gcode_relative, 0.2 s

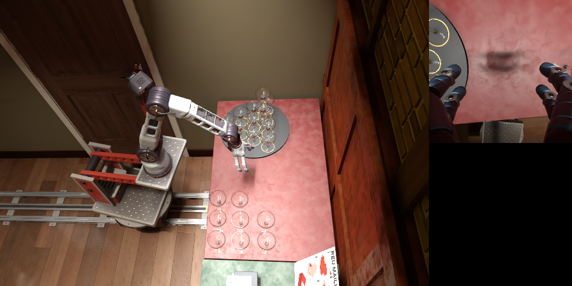R 818 86 172, 22 3 -98, 12 -99 -1, 111, tips 19 -64 147, 18 64 147, -18 63 147, -18 -63 147. Base. Camera 1168 -876 1852, -27 50 -82, 95 28 -13

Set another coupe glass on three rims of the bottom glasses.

G91 G1 X4.2 Y-36.3 Z-5.6 A-0.2 B1.1 C-7.7 S112.2
